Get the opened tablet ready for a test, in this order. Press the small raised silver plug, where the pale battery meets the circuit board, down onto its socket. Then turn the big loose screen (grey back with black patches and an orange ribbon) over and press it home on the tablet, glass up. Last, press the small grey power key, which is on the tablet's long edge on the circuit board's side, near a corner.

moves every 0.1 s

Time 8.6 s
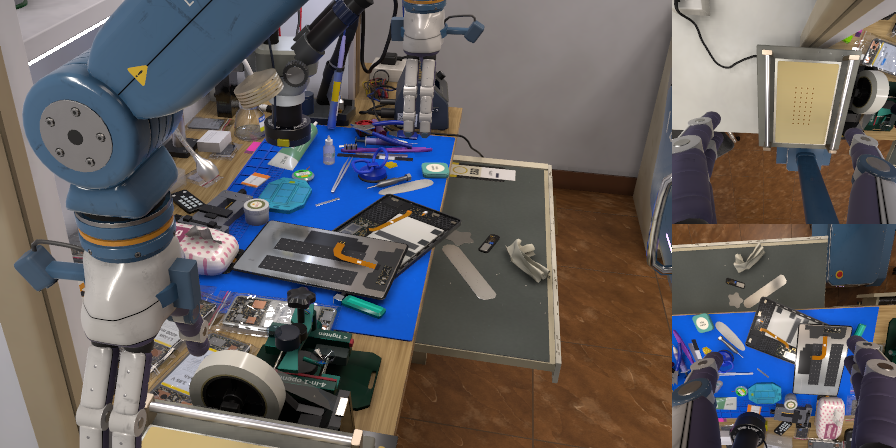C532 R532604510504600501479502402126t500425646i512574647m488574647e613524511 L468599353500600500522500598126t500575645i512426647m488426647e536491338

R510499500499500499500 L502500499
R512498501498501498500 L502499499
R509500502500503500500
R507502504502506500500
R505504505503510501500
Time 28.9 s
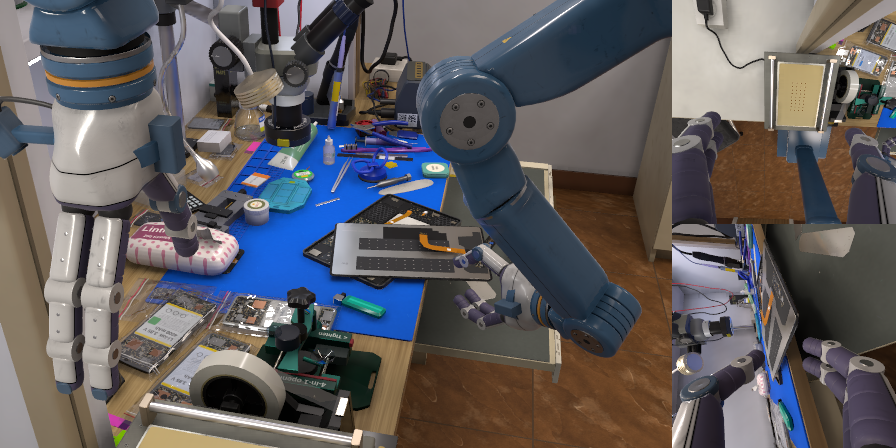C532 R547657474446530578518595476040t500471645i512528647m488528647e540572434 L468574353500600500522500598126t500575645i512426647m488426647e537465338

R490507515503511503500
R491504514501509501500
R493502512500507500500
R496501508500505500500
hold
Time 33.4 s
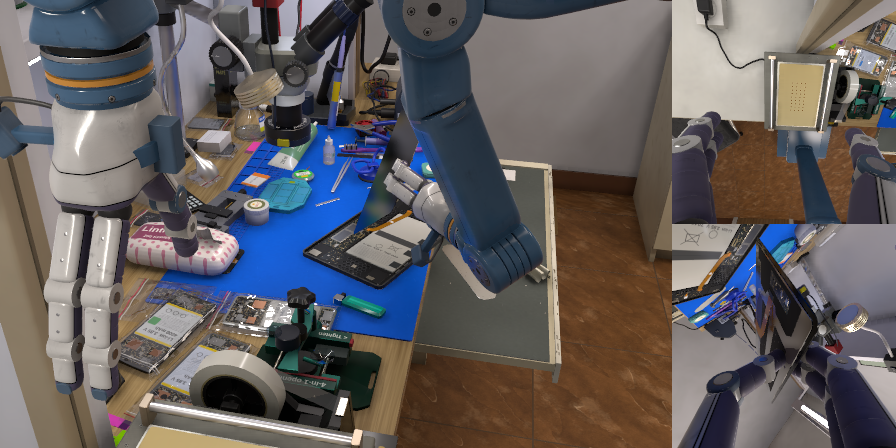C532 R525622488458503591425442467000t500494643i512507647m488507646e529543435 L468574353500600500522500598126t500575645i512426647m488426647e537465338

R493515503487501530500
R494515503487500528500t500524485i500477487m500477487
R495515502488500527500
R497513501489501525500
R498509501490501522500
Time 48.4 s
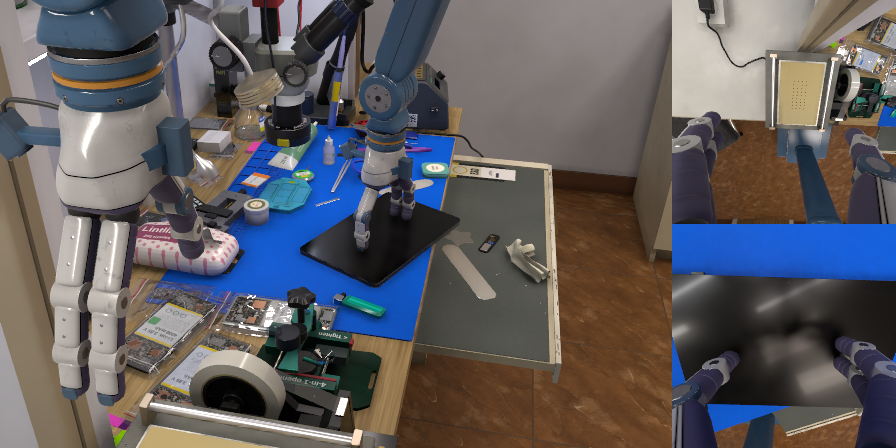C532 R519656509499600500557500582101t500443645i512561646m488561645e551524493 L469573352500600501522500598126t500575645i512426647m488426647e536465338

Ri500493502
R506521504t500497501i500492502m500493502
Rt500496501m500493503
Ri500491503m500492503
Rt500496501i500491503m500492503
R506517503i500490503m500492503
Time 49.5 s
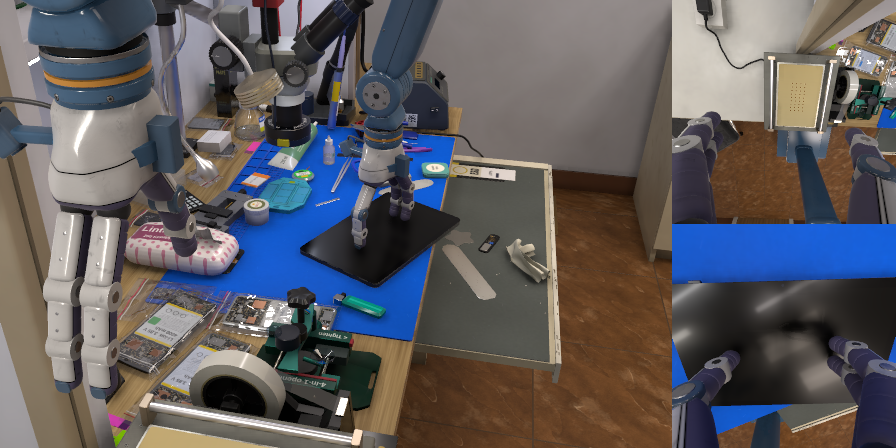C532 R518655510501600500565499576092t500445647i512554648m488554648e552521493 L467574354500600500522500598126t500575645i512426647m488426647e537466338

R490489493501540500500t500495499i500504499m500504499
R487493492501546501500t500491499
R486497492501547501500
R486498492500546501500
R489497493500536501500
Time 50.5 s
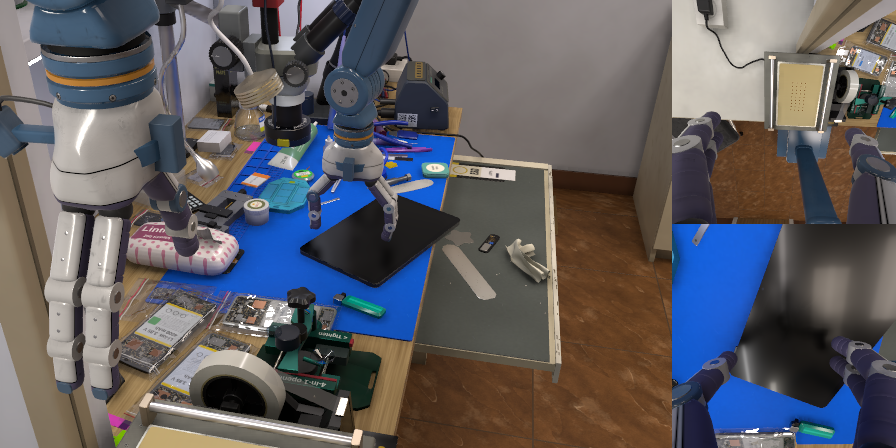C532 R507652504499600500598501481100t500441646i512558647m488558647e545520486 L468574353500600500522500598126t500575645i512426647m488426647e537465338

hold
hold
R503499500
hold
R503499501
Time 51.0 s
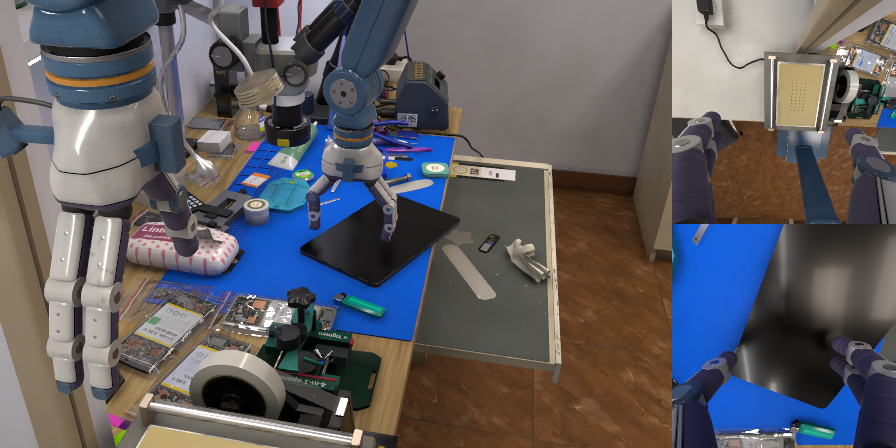C532 R506652504499600500598501481100t500441646i512558647m488558647e545521486 L468574353500600500522500598126t500575645i512426647m488426647e537465338

hold
hold
R504501501t500496500i500505500m500505500
R504503501t500487500i500513500m500513500
R503507500i500513500m500513500
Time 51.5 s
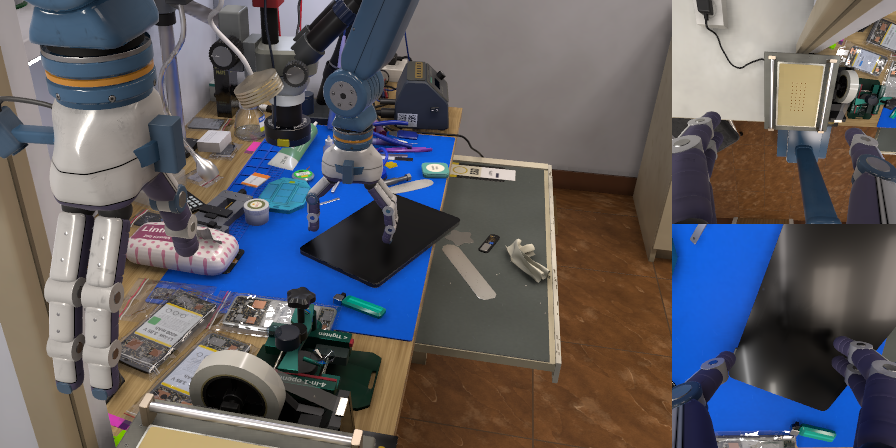C532 R506653504499600500598501481109t500436646i512562647m488562647e545522486 L468574353500600500522500598126t500575645i512426647m488426647e537465338

R503510500m500510500
R503511501t500496500i500504500
R504511501i500501500m500501500
R505512501
R506513500
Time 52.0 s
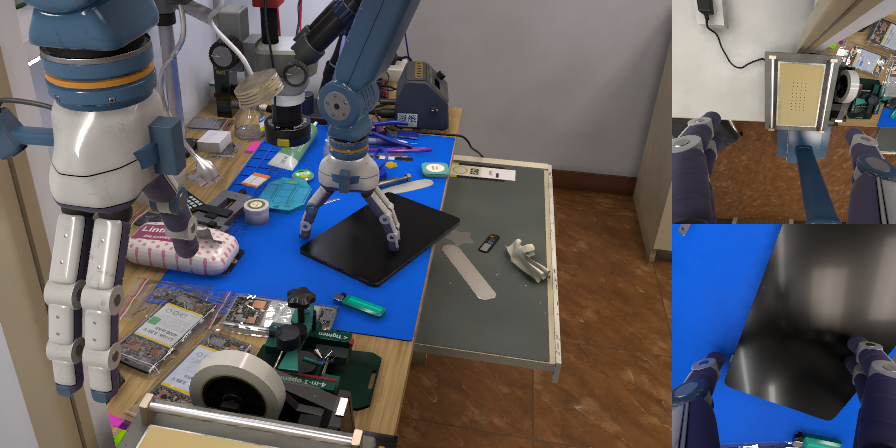C532 R505657504502600500598498481126t500427646i512574646m488574646e543527484 L468574352500600500522500598126t500575645i512426647m488426647e536465338

Rm500497501
Ri500496502m500496502
Rm500495502
R508510500i500495503m500494503
Rt500505500i500490502m500490502
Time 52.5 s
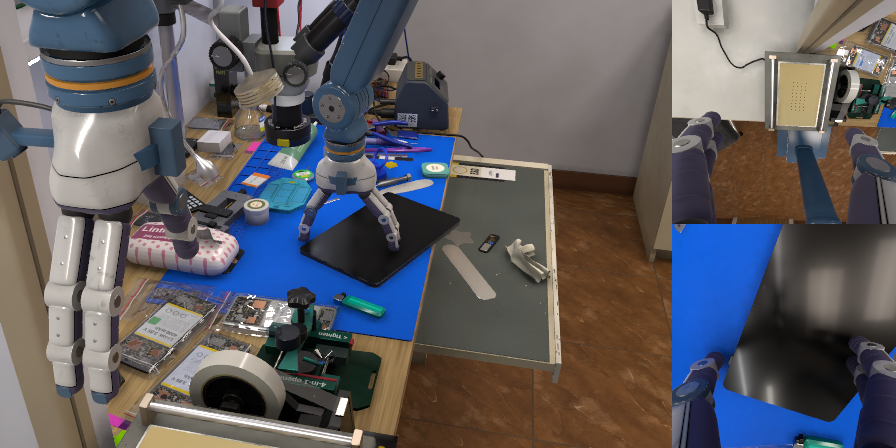C532 R505657504504600500598496481126t500426646i512575645m488575645e543528483 L468574352500600500522500598126t500575645i512426647m488426647e536465338

Ri500492502m500491502
R508511499m500492501
Rt500505501i500491502m500491502
R507511499t500505500i500491502m500490502
R507512499i500490502m500490502
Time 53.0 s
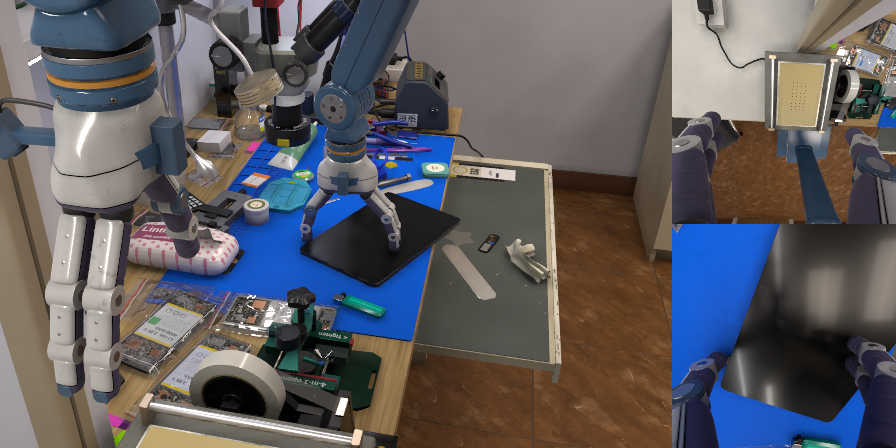C532 R506657504504600500598496481126t500429645i512573644m488573644e543528483 L468574353500600500522500598126t500575645i512426647m488426647e537465338

Rt500502501i500489503m500489503
Rt500500501i500488503m500488503
Ri500488503m500487503
Ri500488503
Ri500488503m500487503
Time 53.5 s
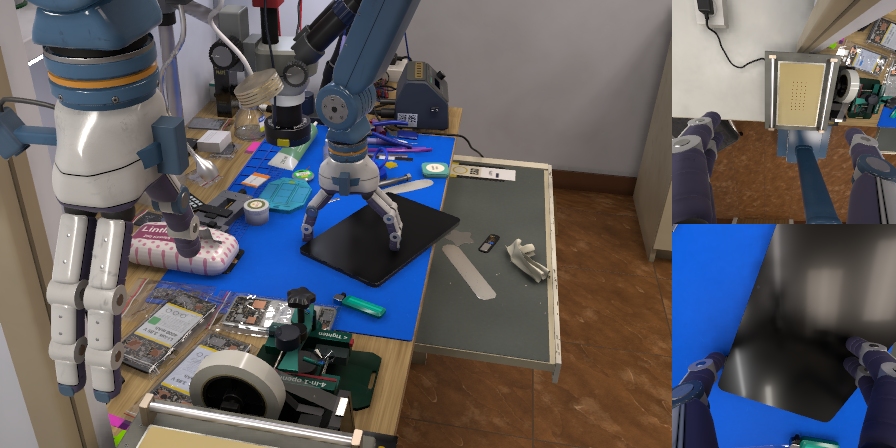C532 R507657503504600500598496481126t500428645i512571643m488571643e543528483 L468574353500600500522500598126t500575645i512426647m488426647e536465338

Ri500487503
Rt500502501m500491503
R504511499501501505500i500491503
Rt500508503i500487504m500487504
hold
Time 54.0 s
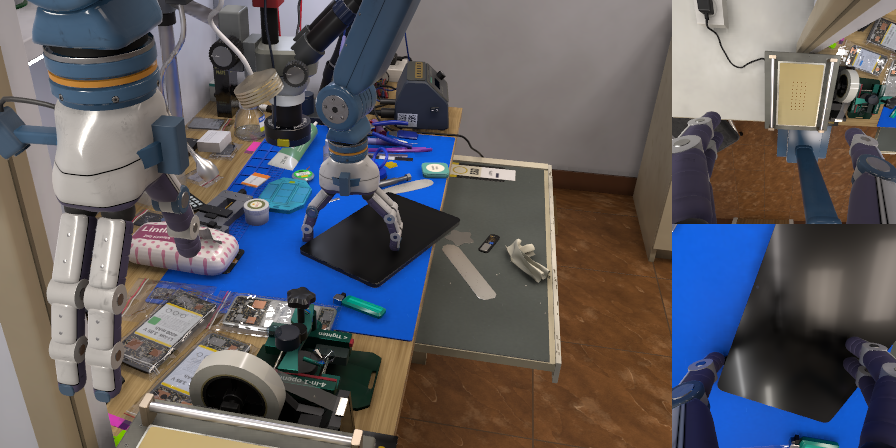C532 R507657503504600500598496481126t500427645i512571643m488571643e543528483 L468574353500600500522500598126t500575645i512426647m488426647e536465338

hold
hold
hold
hold
hold
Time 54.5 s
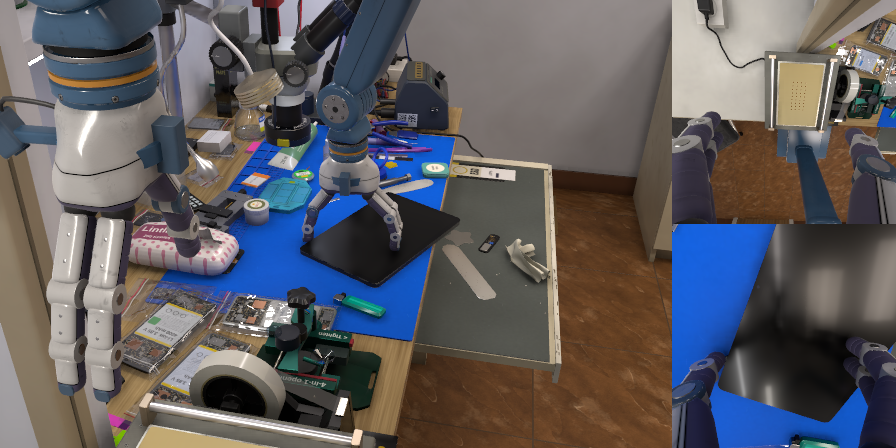C532 R507657503504600500598496481126t500428645i512571643m488571643e543528483 L468574353500600500522500598126t500575645i512426647m488426647e537465338

hold
hold
hold
hold
hold
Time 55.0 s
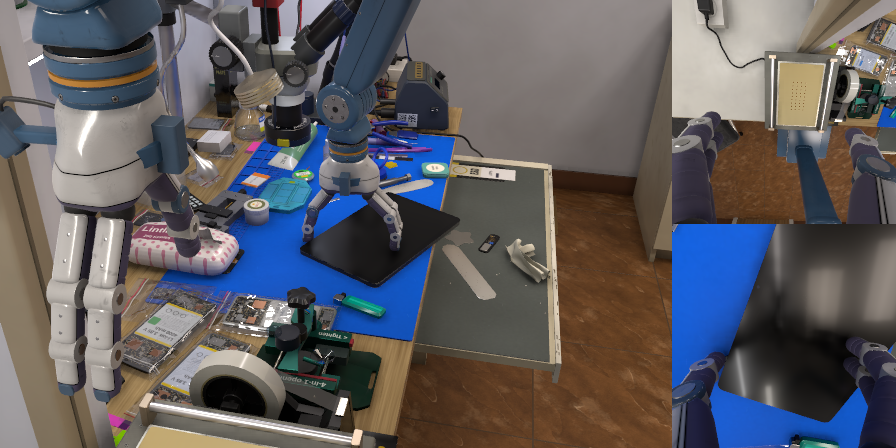C532 R507657503504600500598496481126t500428645i512571643m488571643e543528483 L468574353500600500522500598126t500575645i512426647m488426647e537465338

hold
hold
hold
hold
hold
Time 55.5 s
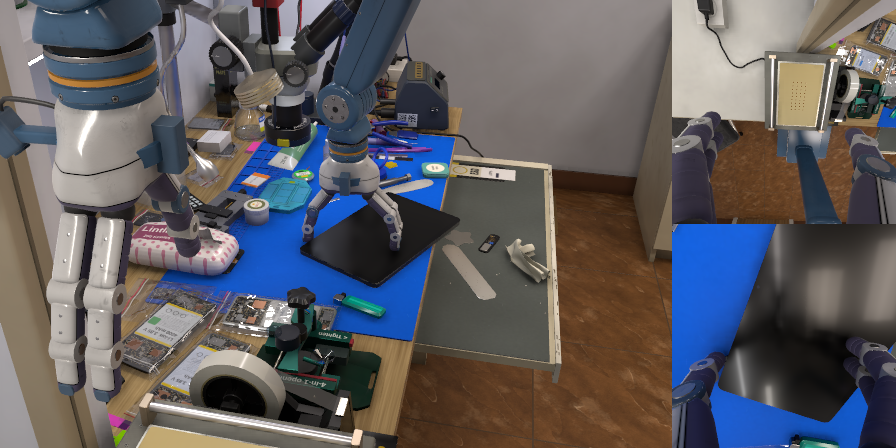C532 R507657503504600500598496481126t500428645i512571643m488571643e543528483 L468574353500600500522500598126t500575645i512426647m488426647e537465338

hold
hold
hold
hold
hold
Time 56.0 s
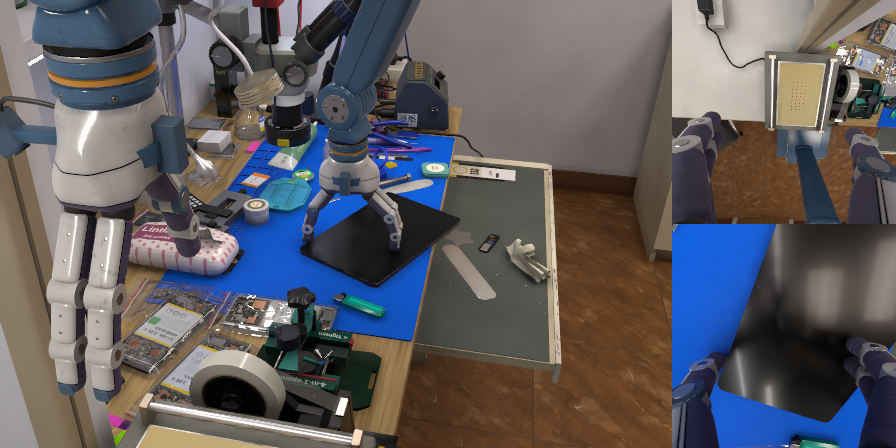C532 R507657503504600500598496481126t500428645i512571643m488571643e543528483 L468574353500600500522500598126t500575645i512426647m488426647e537465338

hold
hold
hold
hold
hold
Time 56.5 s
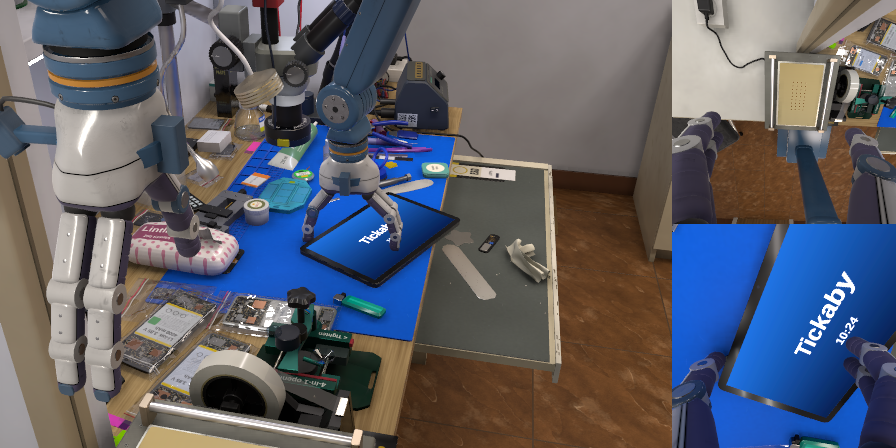C532 R507657503504600500598496481126t500428645i512571643m488571643e543528483 L468574353500600500522500598126t500575645i512426647m488426647e537465338

hold
hold
hold
hold
hold
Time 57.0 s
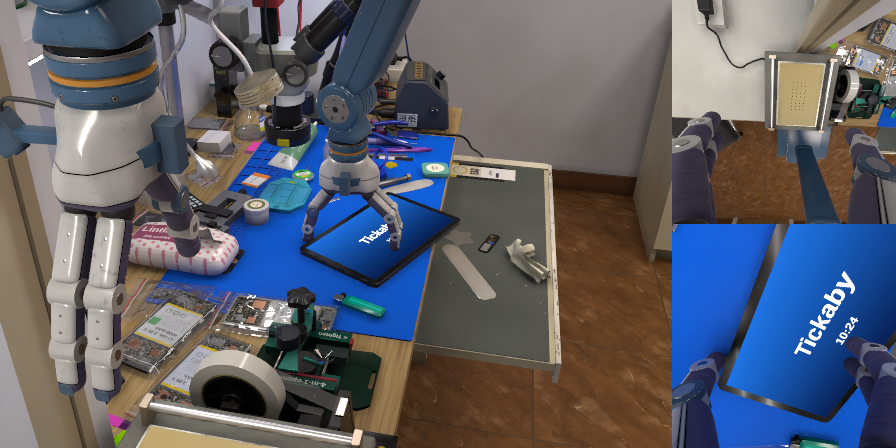C532 R507657503504600500598496481126t500428645i512571643m488571643e543528483 L468574353500600500522500598126t500575645i512426647m488426647e537465338

hold
hold
hold
hold
hold
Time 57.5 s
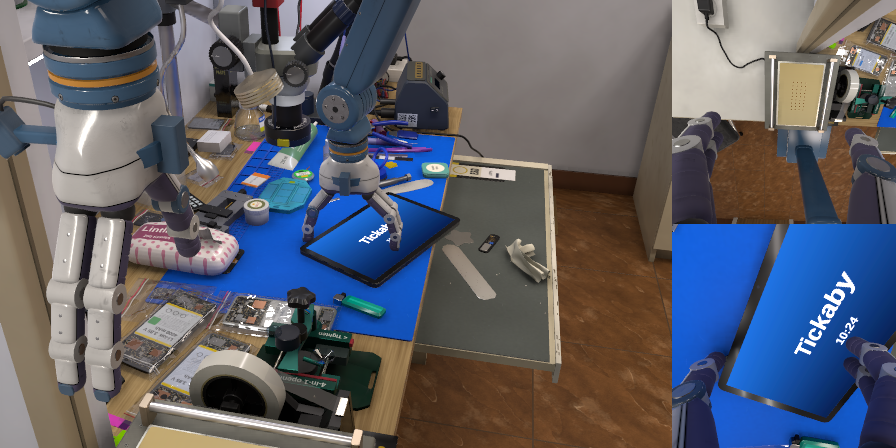C532 R507657503504600500598496481126t500428645i512571643m488571643e543528483 L468574353500600500522500598126t500575645i512426647m488426647e537465338

hold
hold
hold
hold
hold
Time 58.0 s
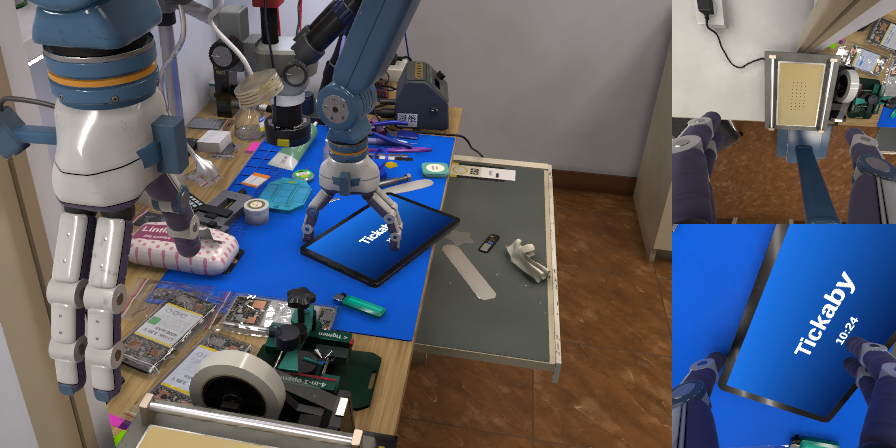C532 R507657503504600500598496481126t500428645i512571643m488571643e543528483 L468574353500600500522500598126t500575645i512426647m488426647e537465338

hold
hold
hold
hold
hold
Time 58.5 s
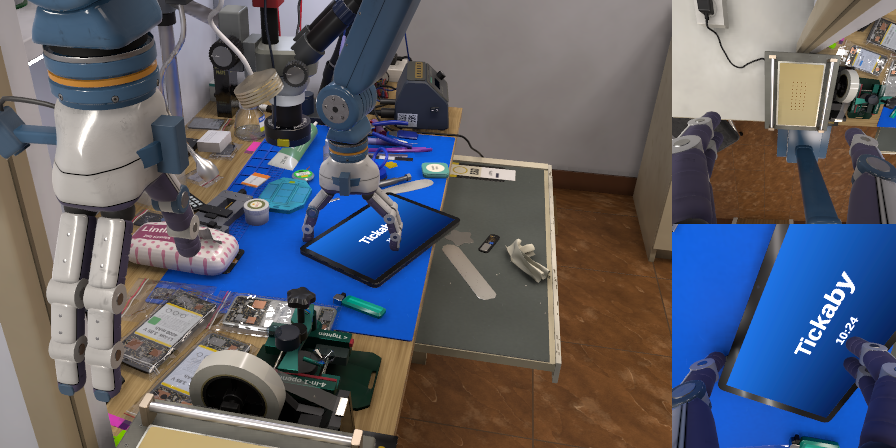C532 R507657503504600500598496481126t500428645i512571643m488571643e543528483 L468574353500600500522500598126t500575645i512426647m488426647e537465338

hold
hold
Ri500488504m500488504
R504509500t500503501i500494504m500494504
R504504500t500500501i500499504m500499504
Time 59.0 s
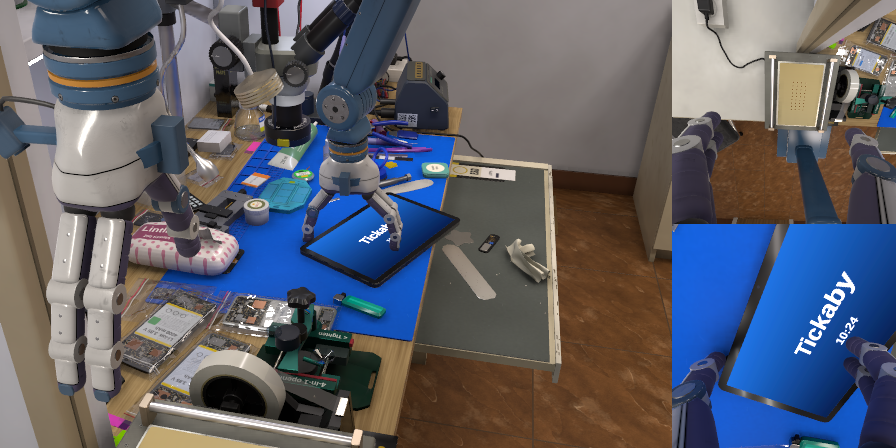C532 R506657503504600500598496481126t500428645i512571643m488571643e543528483 L468574353500600500522500598126t500575645i512426647m488426647e537465338

R504497500t500498500i500501503m500501503
R503489501
R503481502501499504500i500501501m500501501
R505475500501495503500
R509475497501491502500m500499500
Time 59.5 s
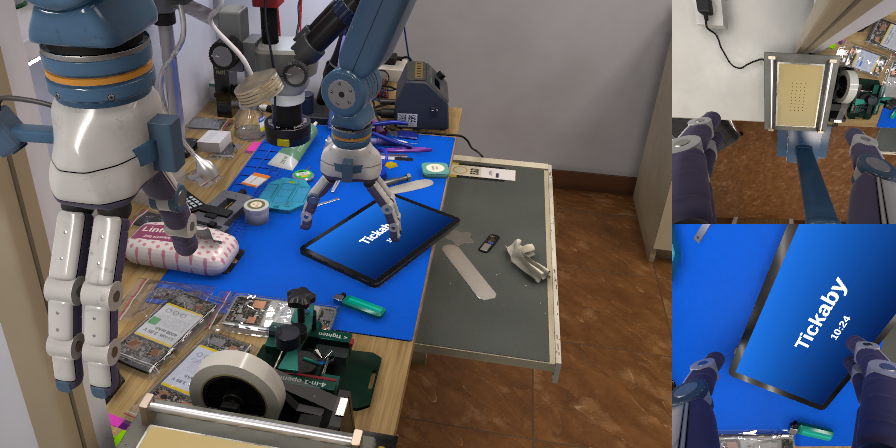C532 R506651504500600500599500485126t500427645i512573647m488573647e546519486 L468574353500600500522500598126t500575645i512426647m488426647e537465338

R511478495500487500500m500499500
R513479494500483499500
R515479493501482499500
R516479492501482499500
R517479492501482499500
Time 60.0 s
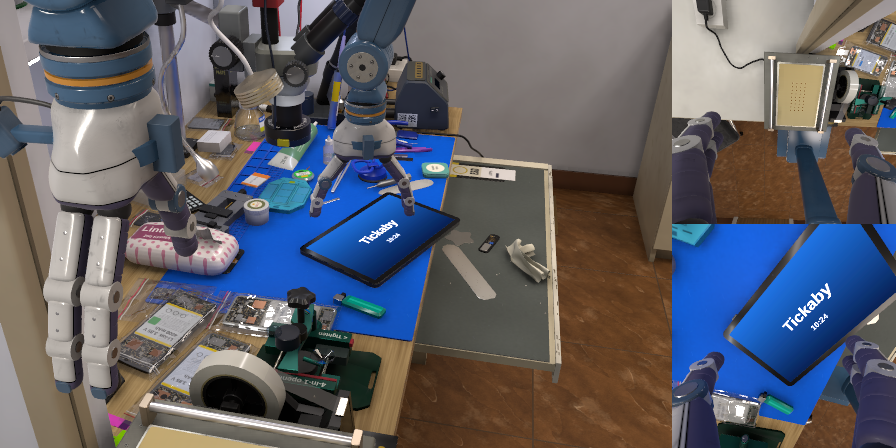C532 R511640499499600500599501515126t500426645i512573647m488572647e551507489 L468574353500600500522500598126t500575645i512426647m488426647e537465338

R517479493500482499500
R516479493500483499500
R516481493501484499500
R514485495501487499500
R512489497500491499500
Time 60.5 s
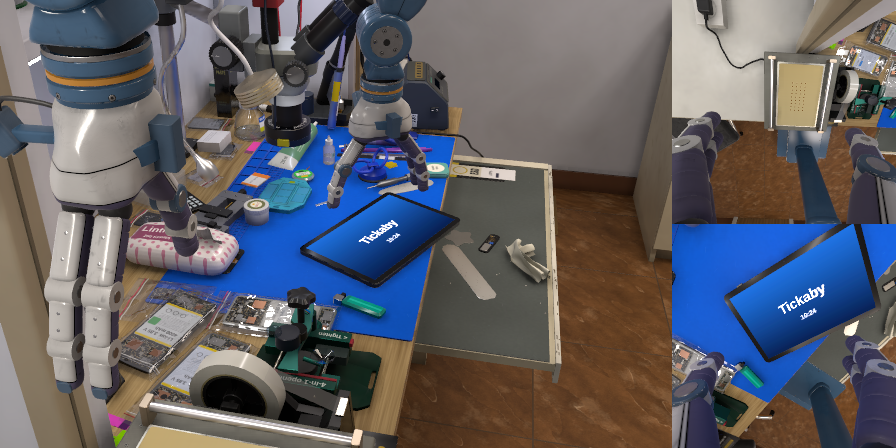C532 R516631495500600500590500543126t500426645i512573647m488572647e558499491 L468574353500600500522500598126t500575645i512426647m488426647e537465338

R510493498500496499500
hold
hold
R506499501501500500500
hold
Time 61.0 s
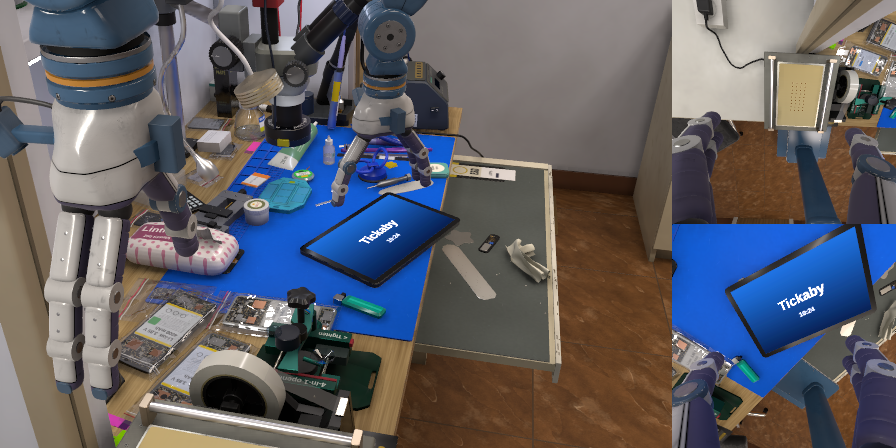C532 R517629495500600499587500549126t500426645i512573647m488572647e559497492 L468574353500600500522500598126t500575645i512426647m488426647e537465338

hold
hold
hold
hold
hold
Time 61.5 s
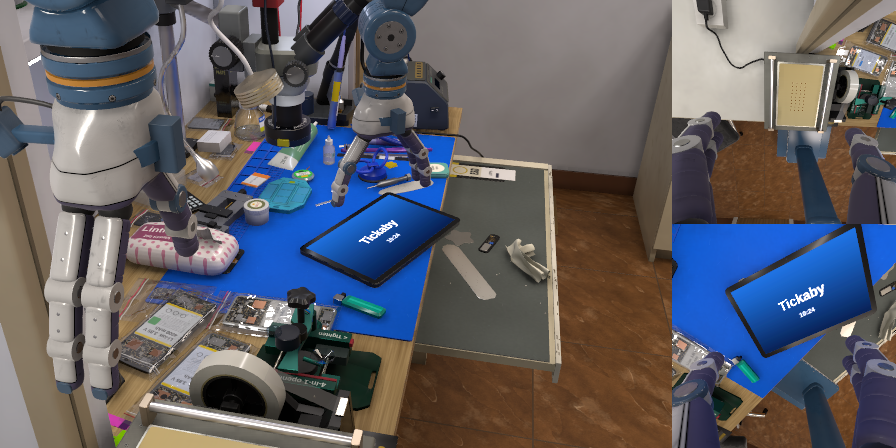C532 R517629495500600500587500549126t500426645i512573647m488572647e559497492 L468574353500600500522500598126t500575645i512426647m488426647e537465338

hold
hold
